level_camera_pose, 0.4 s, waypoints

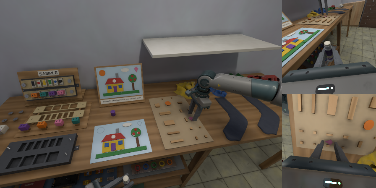R 312 569 491, 0 100 -1, -16 1 99, 46. L -57 631 174, 70 42 58, 64 0 -77, 27. Base. Head -12 39. Camera 1407, 0 63 78, 100 0 0
R578642373500600499484501599046 L486658294570542558564500423027 B500500500 E500500

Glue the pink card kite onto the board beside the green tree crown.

R578647373 L486658294570542558564500423000
